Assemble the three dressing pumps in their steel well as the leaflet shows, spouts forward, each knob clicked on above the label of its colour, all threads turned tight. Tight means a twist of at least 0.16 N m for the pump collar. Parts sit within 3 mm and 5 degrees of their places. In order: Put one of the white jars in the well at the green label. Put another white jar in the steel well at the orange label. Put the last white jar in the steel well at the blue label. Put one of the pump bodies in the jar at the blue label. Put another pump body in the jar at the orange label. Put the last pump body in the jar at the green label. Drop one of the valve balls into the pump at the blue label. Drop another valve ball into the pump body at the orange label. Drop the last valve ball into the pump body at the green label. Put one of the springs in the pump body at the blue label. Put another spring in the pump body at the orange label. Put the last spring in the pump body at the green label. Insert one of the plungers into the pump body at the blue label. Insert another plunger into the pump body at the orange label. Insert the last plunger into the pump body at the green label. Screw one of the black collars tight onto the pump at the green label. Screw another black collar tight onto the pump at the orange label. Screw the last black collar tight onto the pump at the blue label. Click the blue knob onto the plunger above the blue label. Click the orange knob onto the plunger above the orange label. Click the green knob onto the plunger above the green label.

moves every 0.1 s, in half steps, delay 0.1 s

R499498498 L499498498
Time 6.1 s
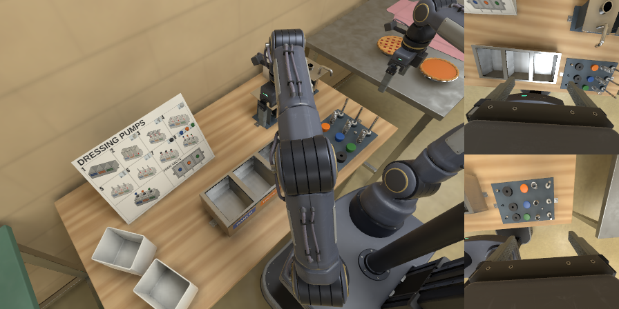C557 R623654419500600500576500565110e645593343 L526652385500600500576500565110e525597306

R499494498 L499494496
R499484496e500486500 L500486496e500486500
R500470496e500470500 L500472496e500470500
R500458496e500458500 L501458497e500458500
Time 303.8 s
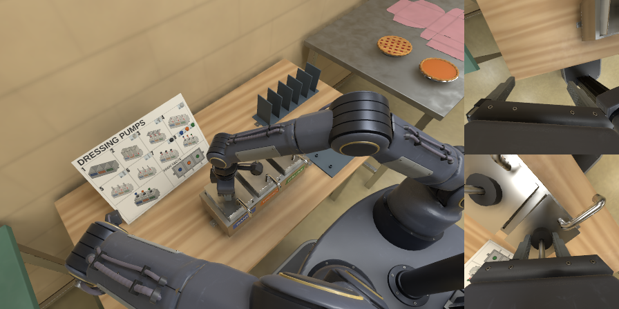C557 R487693340500600500500500400043e549589321 L447656272500600500594500534109e510559246

hold
hold
R502498499
hold
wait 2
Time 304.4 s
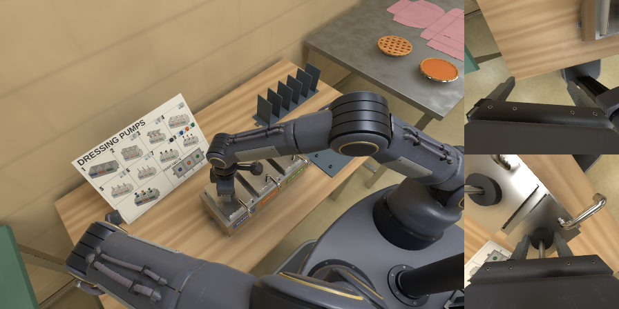C557 R487693340500600500499500400050e549590321 L447656272500600500594500534109e510559246

R503478501
R504456500
R511436506501498502500
R525432516500492500500
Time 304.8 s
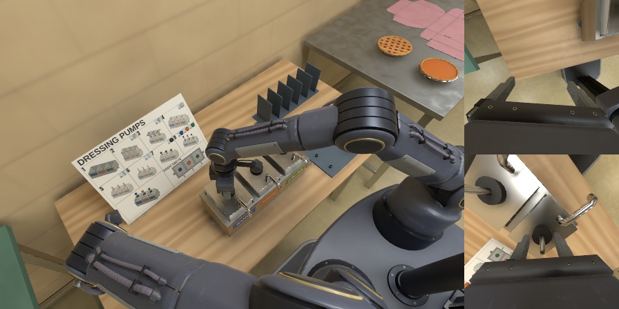C557 R487685341500600500500500400050e552585321 L447656272500600500594500534109e510559246

R552436536500480500500
R580452557500466500500
R598472570500452500500
R603484574500442500500
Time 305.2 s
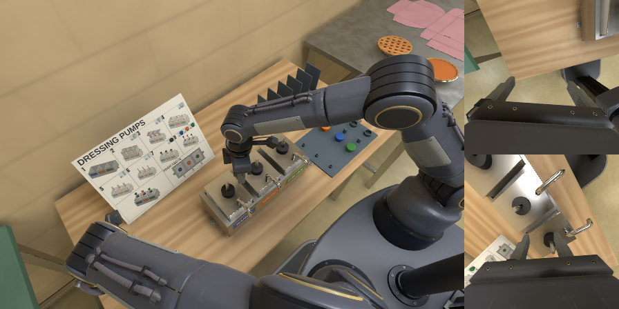C557 R502675351499600500523500403050e564573329 L447656272500600500594500534109e510559246

R609492576500436500500e572458571
R609494576500436500500e575466572
R609492576499436498500e577470567
R609488576502436499500
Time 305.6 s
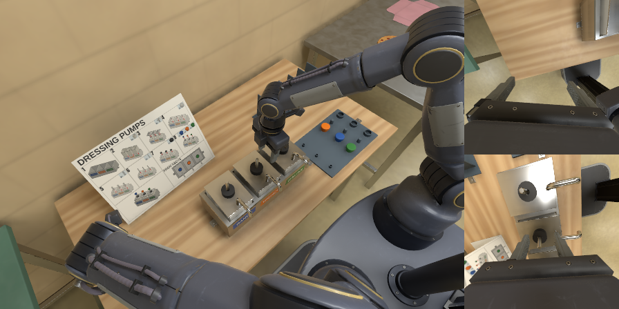C557 R524674367499600500564500423050e580565343 L447656272500600500594499534109e510559246

R610490573502436499500
R612498575500434500500
R609516572499432498500
R604534569501432497500
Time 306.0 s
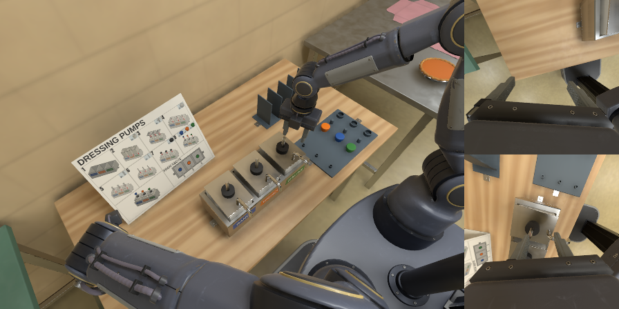C557 R547674383499600500592500461050e597562354 L447656272500600500594500534109e510559246

R598550565502434499500
R595560564500434500500
R593568563500434500500
R592572561500434500500
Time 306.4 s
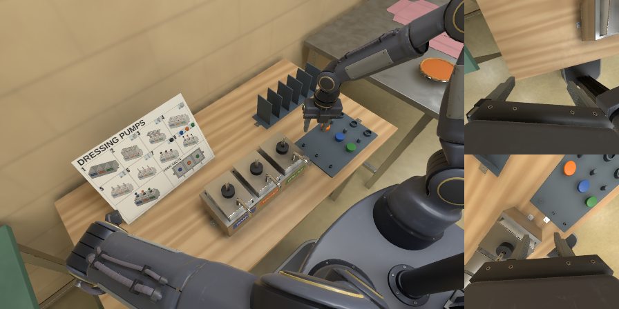C557 R566686396500600500600500508050e604566365 L447656272500600500594500534109e510559246

R590574562500434500500
R588574561502436499500
R585574559502444499500
R584574556500452500500
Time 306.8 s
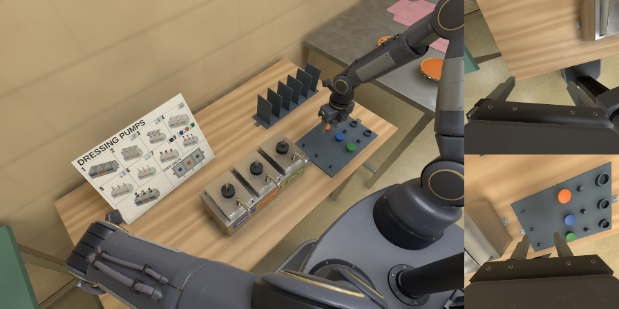C557 R585702409500600499586500551050e612576379 L447656272500600500594500534109e510559246

R574566548500468500500
R558552540503482501500
R541536529503492501500
R528522517
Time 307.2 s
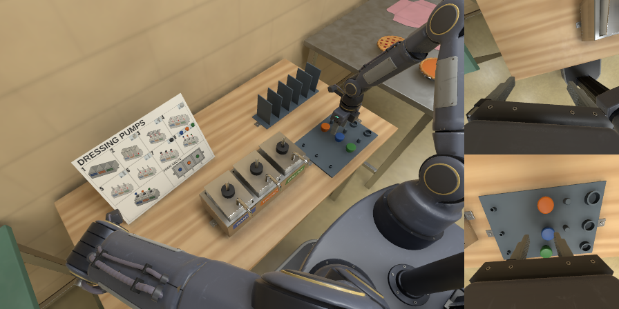C557 R598714418500600500576500565050e619586388 L448656273500600500594500534109e510559246

R513510506
hold
R500498500
hold
R501500497
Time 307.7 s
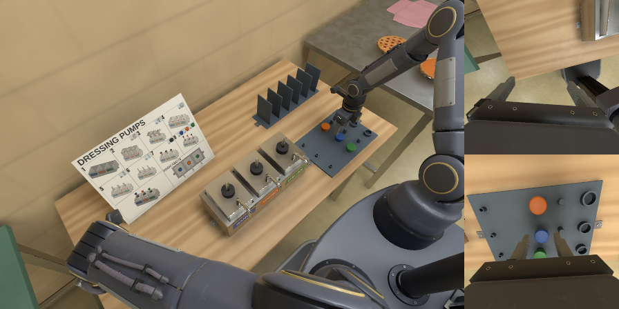C557 R599716419500600500576500565050e619587389 L448656273500600500594500534109e510559246

R508508488
R516520481
R513536484
R507546491500498500500
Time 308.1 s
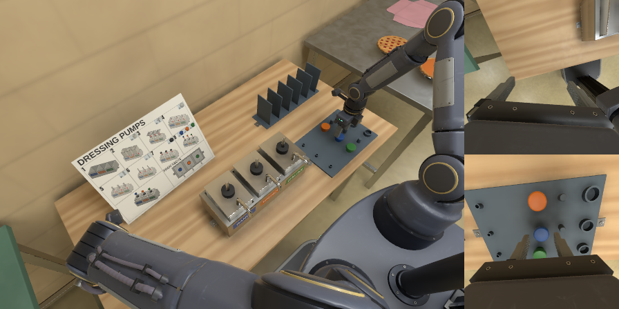C557 R601720416500600500576500564050e619589391 L448656272500600500594500534109e510559246

R504542499
R502530499
hold
hold
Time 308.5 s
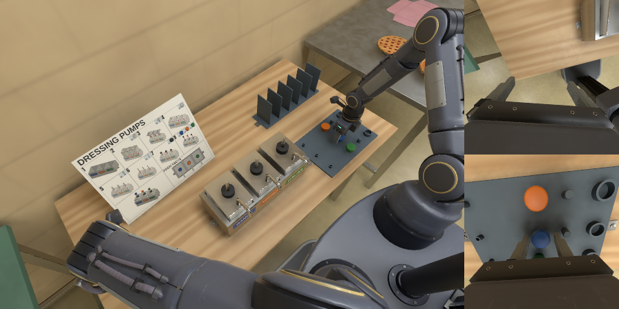C557 R601727416500600500576500565050e617595394 L448656273500600500594500534109e510559246

R502498499
R502500499500500500474
hold
hold
hold
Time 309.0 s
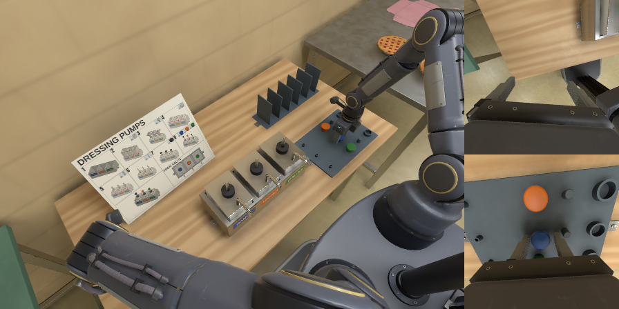C557 R602727416500600500576500565039e617595394 L448656273500600500594500534109e510559246

hold
hold
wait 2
R499480496
R493458494
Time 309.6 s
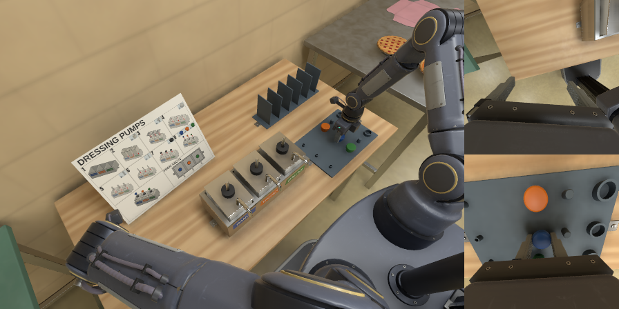C557 R601726416500600500576500565036e617594393 L448656273500600500594500534109e510559246

R476432483
R458414469
R441404458
R429404450
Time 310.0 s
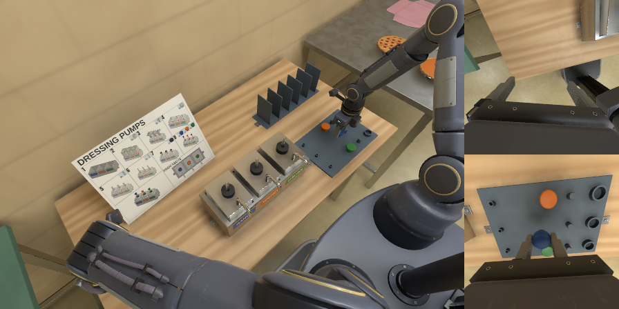C557 R593709411500600500576500565036e615580384 L448656272500600500594500534109e510559246

R421408445e487440439
R418410442
R415416441
R410420438
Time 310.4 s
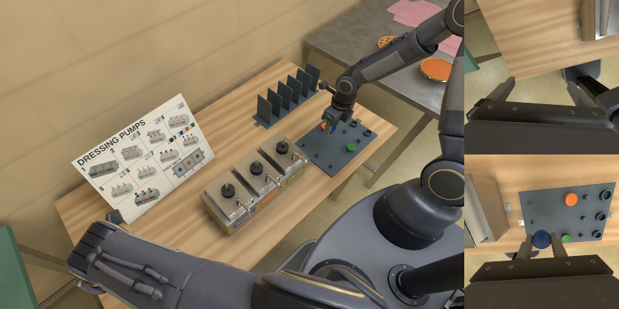C557 R576690399500600500576500565036e613568370 L447656272500600500594500534109e510559246

R409428436
R404434434
R401446431
R397460428
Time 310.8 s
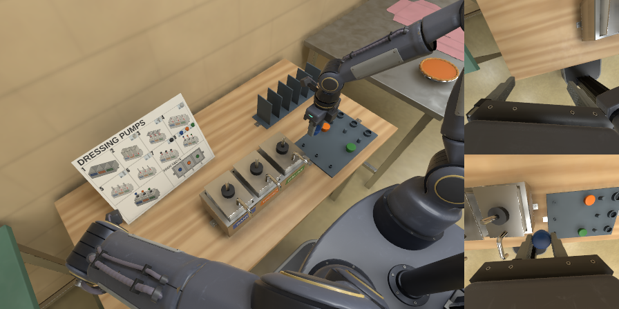C557 R556676386500600500576500565036e607564362 L447656272500600500594500534109e510559246

R393476428
R392488426
R391496424
R392498426
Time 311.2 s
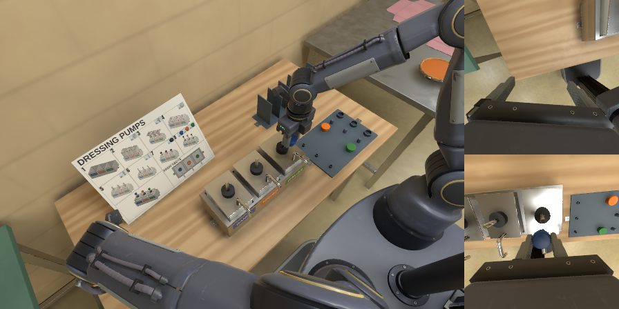C557 R533673371501600500576500565036e593566358 L447656272500600500594500534109e510559246

R390494425
R392486426
R394478425
R395474427
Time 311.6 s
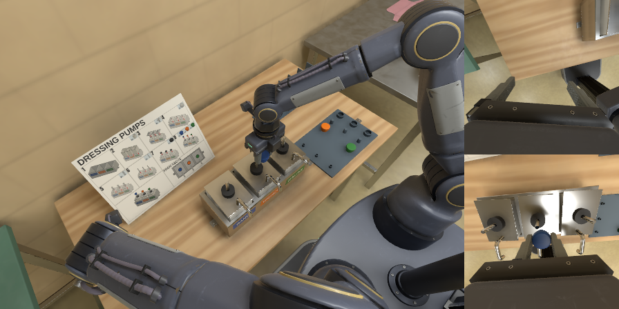C557 R512671357501600500576500565036e579569353 L447656272500600500594500534109e510559246

R401476431
R410484438
R433500453
R455516468
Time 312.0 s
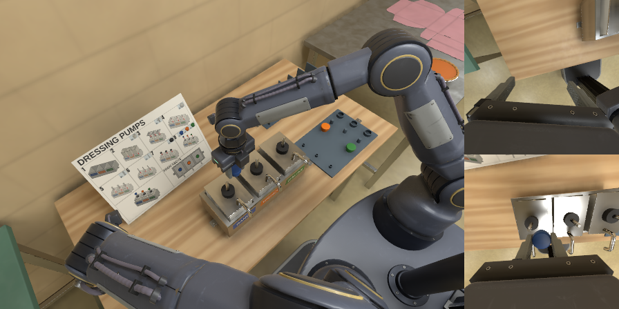C557 R490668342501600500576499565036e562578343 L447656272500600500594500534109e510559246

R476526483
R492526495
R502516499
R504504500
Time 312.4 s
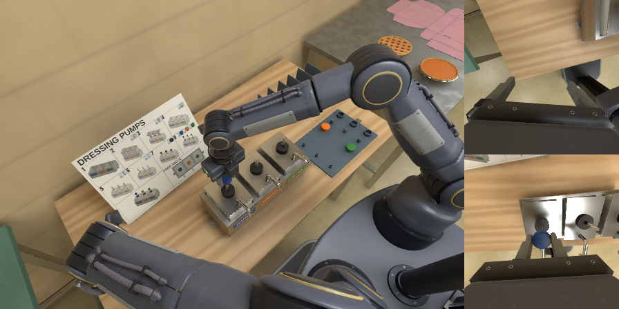C557 R486673340500600500576500565036e558582342 L447656272500600500594500534109e510559246

hold
R503498501
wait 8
R504500499
R504504499
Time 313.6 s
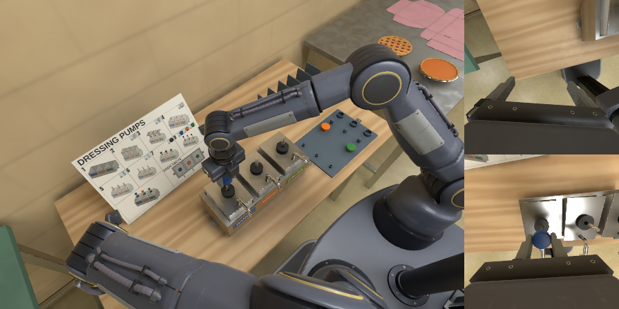C557 R487673340500600500576500565036e558582342 L447656272500600500594500534109e510559246

R502508499
R502508499
R503506501
R504502500
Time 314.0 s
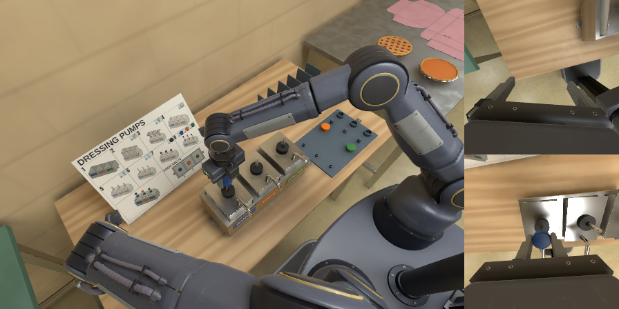C557 R486675340500600500576500565036e558583342 L447656272500600500594500534109e510559246

hold
hold
R502506499
R502512499
R503516501
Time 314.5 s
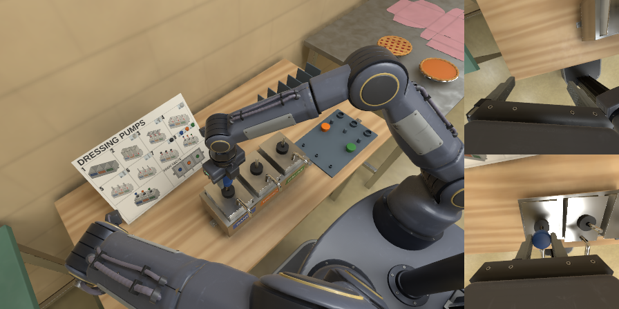C557 R487676340500600500576500565036e557583342 L447656272500600500594500534109e510559246

R503512501
R504516500
R504522500
hold
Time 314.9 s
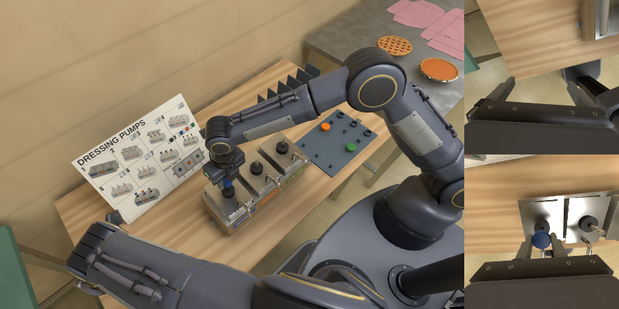C557 R486677340499600500576500565036e557584342 L448656272500600500594500534109e510559246

hold
R504514499
R506508498
R506502500
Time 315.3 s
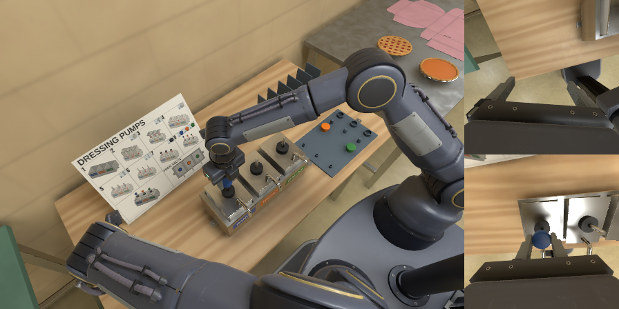C557 R486677340500600500576500565036e557584342 L447656272500600500594500534109e510559246

R506500500
R504498499
R504498499
hold
hold
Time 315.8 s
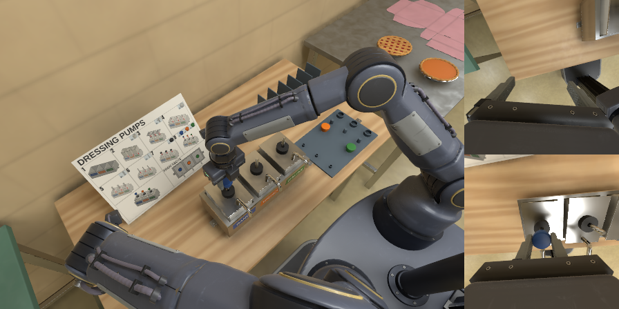C557 R487677340500600500576500565036e557583342 L447656272500600500594500534109e510559246

R504498500500500500512
hold
hold
R502498499
hold
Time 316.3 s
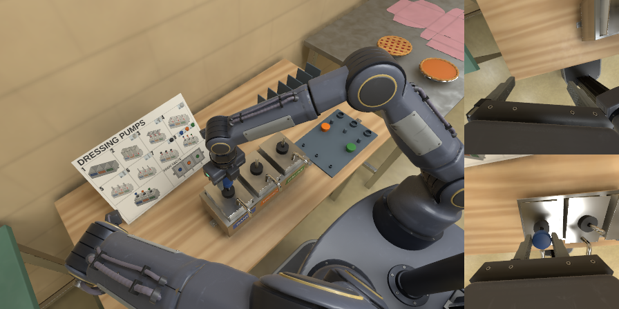C557 R487677340500600500576500565047e557583342 L447656272500600500594500534109e510559246

hold
hold
hold
R502480499e505498507
R504460500500500500503
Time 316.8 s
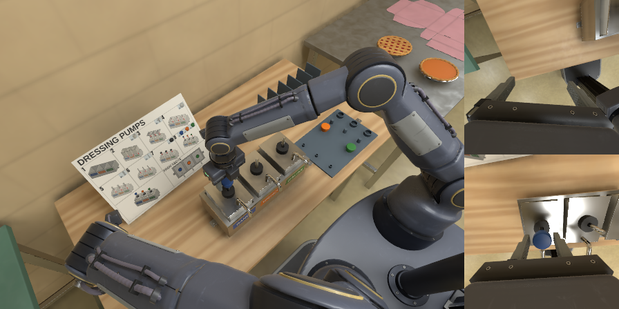C557 R487676340500600500576500565048e557583343 L447656272500600500594500534109e510559246

R507442506
R514440514
R529454536
R549476560
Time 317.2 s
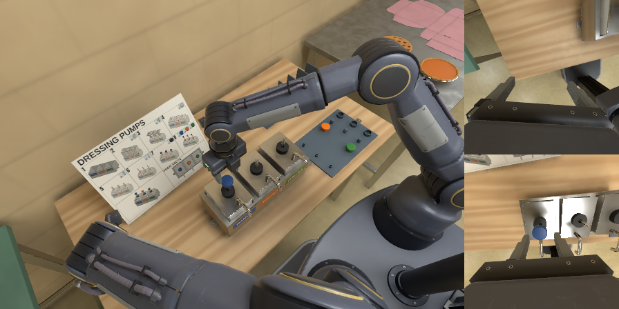C557 R489665343500600500576500565051e563578344 L447656272500600500594500534109e510559246

R569500585
R579518594
R586532595
R587538593
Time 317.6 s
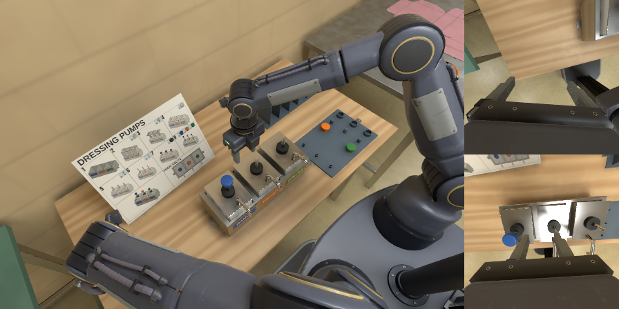C557 R502667360500600500576500565051e571574352 L447656272500600500594500534109e510559246

R594542593
R594542588
R594544582
R596548583
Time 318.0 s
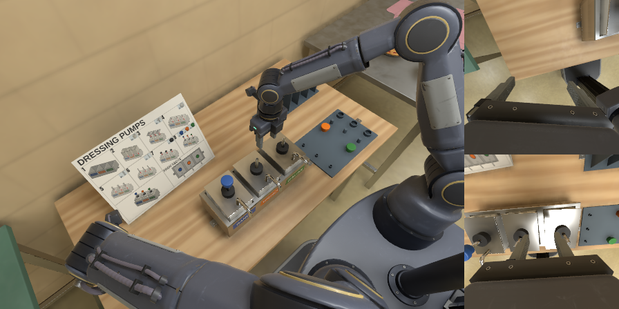C557 R523677381500600500576500565051e585572363 L447656272500600500594500534109e510559246

R596548581
R596550583
R597552578
R597554578
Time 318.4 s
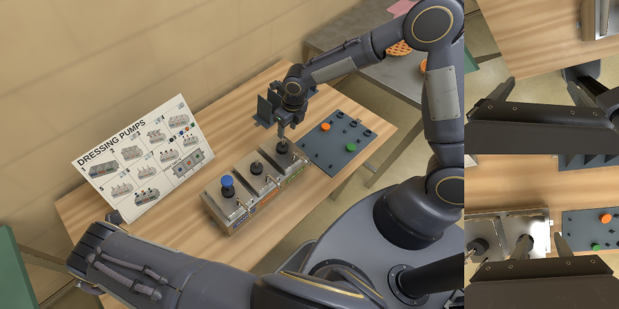C557 R543688398500600500576500565051e594575372 L447656272500600500594500534109e510559246

R596554577
R593554575
R593554575
R594556577
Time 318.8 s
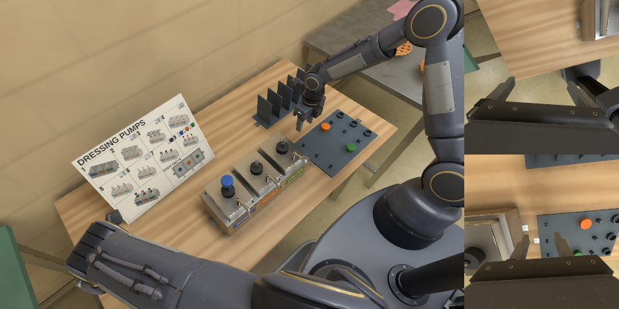C557 R563700414500600499576500565051e602581382 L447656272500600500594500534109e510559246

R588556573e545546549
R584554568
R574548559
R562538549
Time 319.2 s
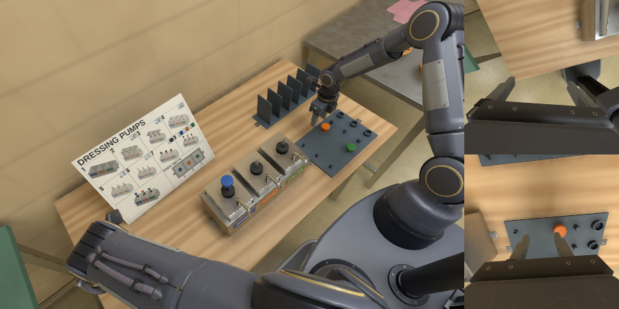C557 R581711428500600499576500565051e611591391 L448656273500600500594500534109e510558246

R540524532
R525516520
R512508508
hold
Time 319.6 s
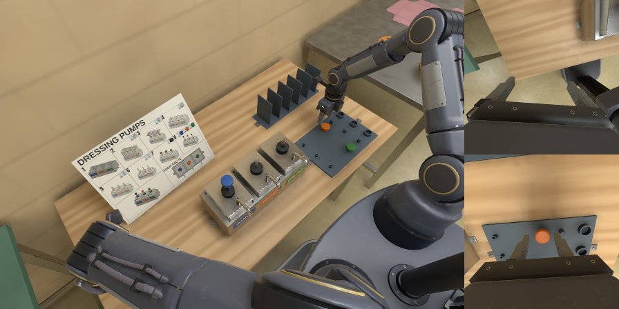C557 R587716434500600499576500565051e614595394 L448656273500600500594500534109e510558246

hold
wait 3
R499498498
hold
hold
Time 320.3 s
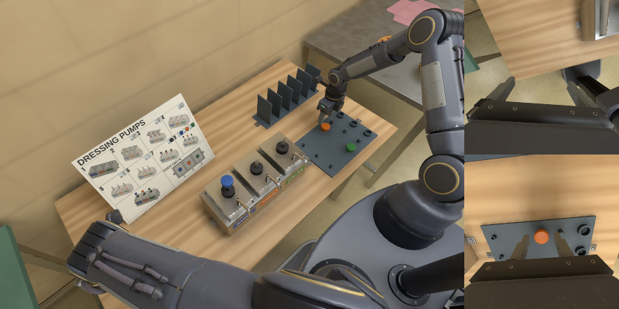C557 R587716433500600500576500565051e614595394 L448656273500600500594500534109e510558246

hold
R508508488
R515518477
R514534480
R507546491
